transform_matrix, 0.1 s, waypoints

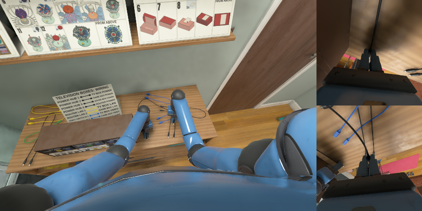R 449 -179 122, -20 5 -98, -26 -97 0, 10. L 406 24 24, -39 6 -92, 19 -97 -14, 9. Base. Camera 99 -12 919, 52 -9 -85, -17 -99 0
right matrix: 0.946 -0.257 -0.195 0.449 -0.252 -0.966 0.054 -0.179 -0.203 -0.002 -0.979 0.122; gripper: 0.010
left matrix: 0.900 0.188 -0.394 0.406 0.228 -0.972 0.058 0.024 -0.372 -0.142 -0.917 0.024; gripper: 0.009
base: 0.000 0.000 0.000

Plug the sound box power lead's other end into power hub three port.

right matrix: 0.944 -0.257 -0.207 0.444 -0.251 -0.966 0.056 -0.178 -0.215 -0.001 -0.977 0.129; gripper: 0.000
left matrix: 0.895 0.185 -0.405 0.405 0.224 -0.973 0.050 0.026 -0.385 -0.135 -0.913 0.039; gripper: 0.000
